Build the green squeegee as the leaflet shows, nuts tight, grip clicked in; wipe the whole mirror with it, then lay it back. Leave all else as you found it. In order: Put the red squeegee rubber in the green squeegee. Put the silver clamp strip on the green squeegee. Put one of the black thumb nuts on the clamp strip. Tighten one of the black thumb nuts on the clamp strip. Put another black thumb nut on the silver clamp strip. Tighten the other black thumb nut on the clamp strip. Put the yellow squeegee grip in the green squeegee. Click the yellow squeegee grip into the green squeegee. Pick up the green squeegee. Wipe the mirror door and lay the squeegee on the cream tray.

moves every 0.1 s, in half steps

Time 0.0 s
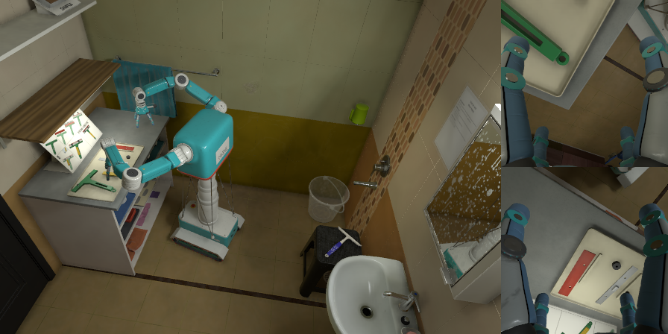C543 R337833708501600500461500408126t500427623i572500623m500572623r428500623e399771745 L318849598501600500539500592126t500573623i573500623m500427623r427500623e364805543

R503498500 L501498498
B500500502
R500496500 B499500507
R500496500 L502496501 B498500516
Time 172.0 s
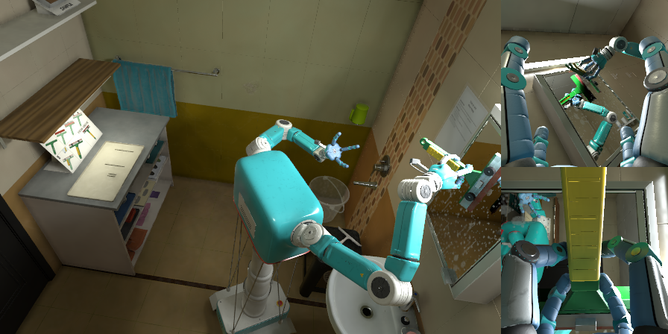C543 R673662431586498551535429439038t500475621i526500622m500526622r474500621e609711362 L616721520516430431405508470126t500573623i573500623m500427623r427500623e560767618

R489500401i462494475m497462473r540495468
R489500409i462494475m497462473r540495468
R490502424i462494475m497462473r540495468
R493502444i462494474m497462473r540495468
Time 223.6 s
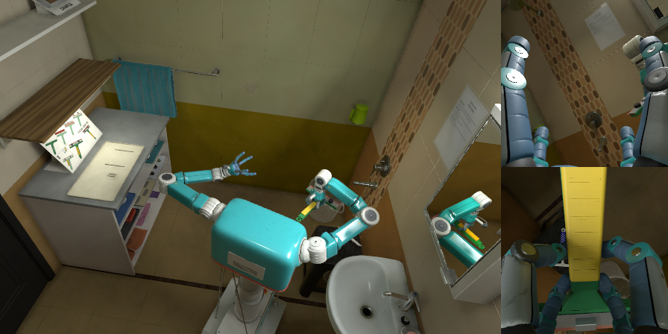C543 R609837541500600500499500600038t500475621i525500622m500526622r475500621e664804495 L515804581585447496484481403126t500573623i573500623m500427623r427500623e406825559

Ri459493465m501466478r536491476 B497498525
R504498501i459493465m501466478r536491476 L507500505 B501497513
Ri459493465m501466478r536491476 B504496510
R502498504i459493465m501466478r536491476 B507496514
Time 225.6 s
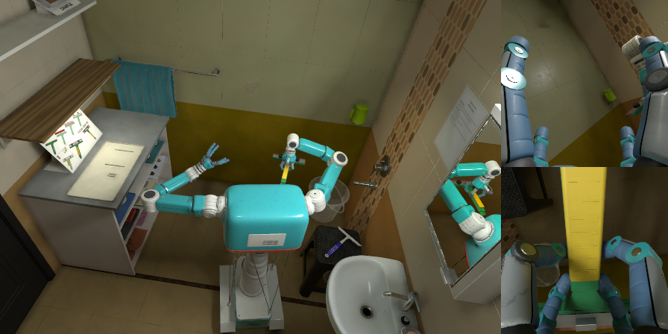C543 R578836616498600502448497586038t500475621i525500622m500526622r475500621e644805603 L476801601577448539536484408126t500573623i573500623m500427623r427500623e388826530

R466510537i459493465m501466478r536491476 B554506601
Ri459493465m501466478r536491476 B547505608
Ri459493466m501466479r536491477 B544505616
Ri459493465m501466478r536491476 L538464395 B553511605
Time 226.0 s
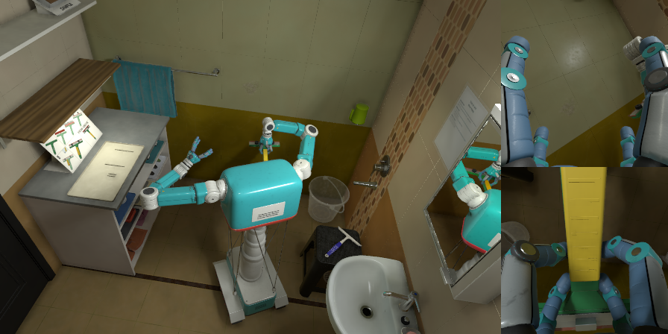C543 R546841655500600496429503571038t500475621i525500622m500526622r475500621e615803651 L450806619564449558556479420126t500573623i573500623m500427623r427500623e390821509

Ri459493465m501466478r536491476 B552521589
Ri459493465m501466478r536491476 B549530570
Ri459493466m501466479r536491477 B546528583
Ri459493466m501466479r536491477 B554530572
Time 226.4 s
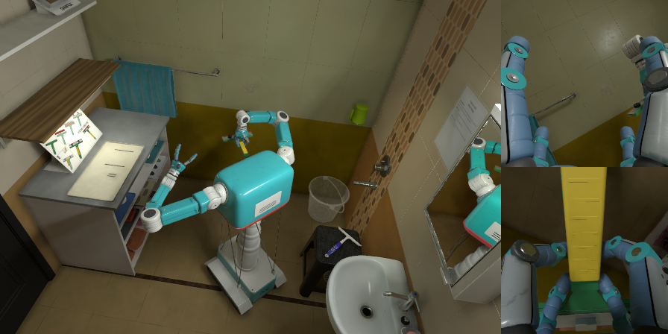C543 R506837666500600500411500545038t500475621i525500622m500526622r475500621e570803694 L426804601543447573578482441126t500573623i573500623m500427623r427500623e399822489

Ri459493465m501466478r536491476 L496498502 B556534556
Ri459493465m501466478r536491476 L464516492 B560531562
Ri459493466m501466479r536491477 B560528565
Ri459493466m501466479r536491477 B556528570
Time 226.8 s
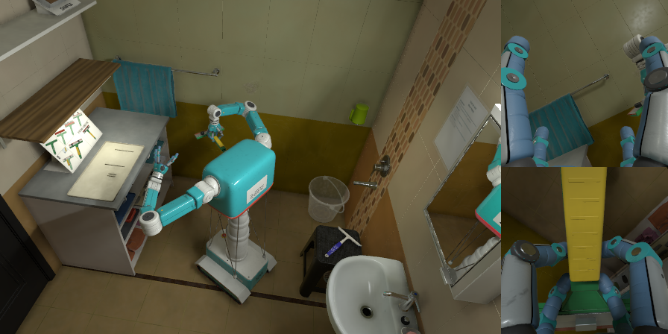C543 R455839680502600499402502521038t500475621i525500622m500526622r475500621e519803716 L393806598522448582590479463126t500573623i573500623m500427623r427500623e402821479

Ri459493466m502466479r536491477 B554528570
R552484483i459493465m502466478r536491476 L560480474 B552531582
Ri459493465m502466478r536491476 L527486492 B552540573
Ri459493466m502466479r536491477 B552542562
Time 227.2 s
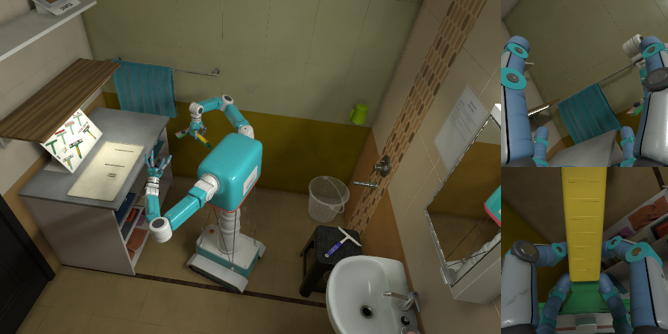C543 R424836681499600500400499499038t500475621i525500622m500526622r475500621e473802733 L384803586504448585597482484126t500573623i573500623m500427623r427500623e410821473

R461512499i459493466m502466479r536491477 B550542576
Ri459493466m502466479r536491477 B544545573
Ri459493466m502466479r536491477 L536484501 B545549546
Ri459493466m502466479r536491477 L519492501 B544552542
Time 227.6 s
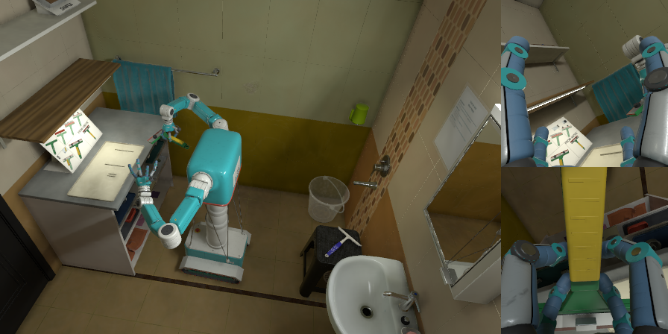C543 R384836670498600500404498472038t500475621i525500622m500526622r475500621e416803735 L372803567482447583598483510126t500573623i573500623m500427623r427500623e424822468

Ri459493466m502466479r536491477 B542554542
Ri459493466m502466479r536491477 L471508496 B540550541
Ri459493466m502466479r536491477 B537550539
R515490503500500503500i459493466m502466479r536491477 B535552532
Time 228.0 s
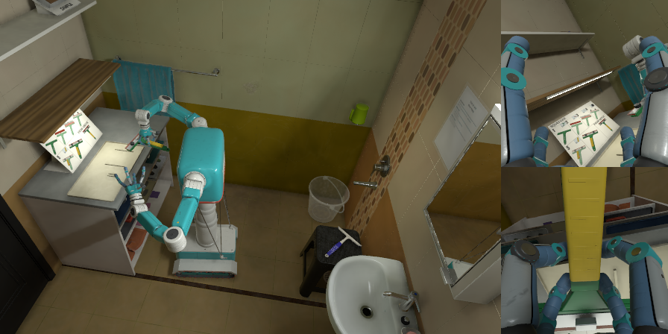C543 R352837655500600500411500454038t500475621i525500622m500526622r475500621e371804724 L358804552466447578594482529126t500573623i573500623m500427623r427500623e431823464

R501496496i459493466m502466479r536491477 B533554529
Ri459493466m502466479r536491477 B533554531
Ri459493466m502466479r536491477 B532555527
Ri459493466m502466479r536491477 B532557521
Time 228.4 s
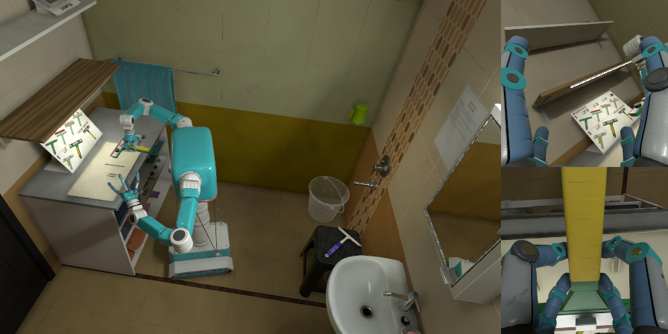C543 R335837642500600500418500443038t500475621i525500622m500526622r475500621e342804711 L354804541456447573589481541126t500573623i573500623m500427623r427500623e439824464

Ri459493466m502466479r536491477 B530558517
Ri459493466m502466479r536491477 B528558513
Ri459493466m502466479r536491477 L503496502 B525559508
R503494502i459493466m502466479r536491477 B522560506
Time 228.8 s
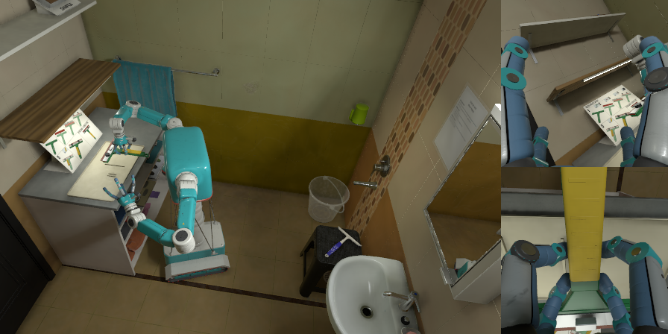C543 R322837632499600500423500436038t500475621i525500622m500526622r475500621e323804702 L351804533450447568585482549126t500573623i573500623m500427623r427500623e441824463

Ri459493466m502466479r536491477 B520560510
Ri459493466m502466479r536491477 B517560507
Ri459493466m502466479r536491477 B513559497
Ri459493466m502466479r536491477 L493500500 B510558490
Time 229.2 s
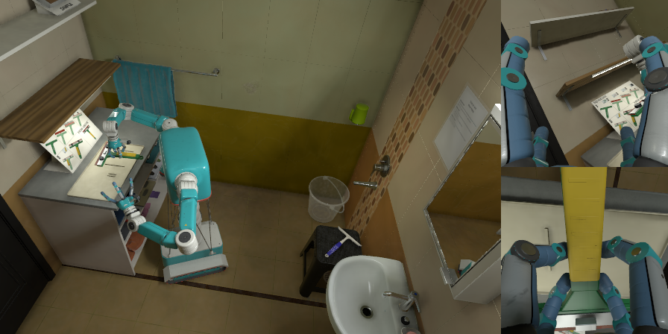C543 R316837624500600500427500432038t500475621i525500622m500526622r475500621e312804693 L350804526446447565583481553126t500573623i573500623m500427623r427500623e443825462

Ri459493466m502466479r536491477
R497498498i459493466m502466479r536491477
Ri459493466m502466479r536490477
Ri459492466m502466479r536490477
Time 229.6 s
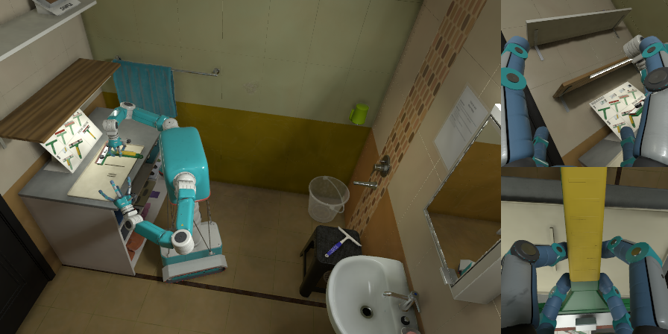C543 R316837628500600500425500434038t500475621i525500622m500526622r475500621e313804696 L347804529448447567584482551126t500573623i573500623m500427623r427500623e438825462

Ri459492466m502466479r536490477
Ri459492466m502466479r536490477
Ri459492466m502466479r536490477
R500496497i459492466m502466479r536490477
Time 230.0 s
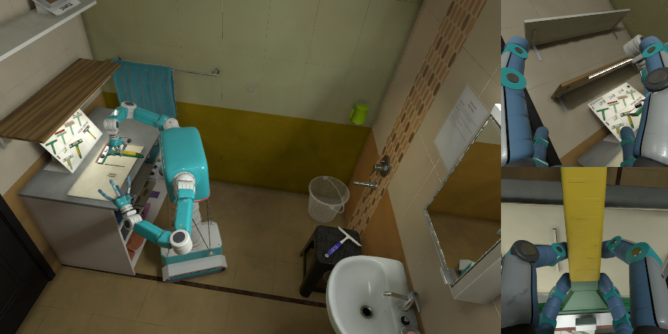C543 R316837629500600500424500434038t500475621i525500622m500526622r475500621e315804698 L346804530448447567584481550126t500573623i573500623m500427623r427500623e436825462

Ri459492466m502466479r536490477
Ri459492466m502466479r536490476
R490502493i459492466m502466479r536490476 B500499493
R483510500500502500500t500527484i459492466m502466479r536490477e505488513 L491498506500502500500
